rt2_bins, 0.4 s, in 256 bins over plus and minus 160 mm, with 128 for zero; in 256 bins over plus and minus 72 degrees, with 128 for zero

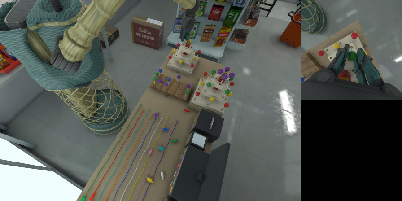R 810 98 1016, -2 3 -100, 97 23 -1, 24. Base. Camera 456 -845 1704, 6 51 -86, 100 -9 2

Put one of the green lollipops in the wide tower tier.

0 128 128 120 128 128 128 210 128 128 128
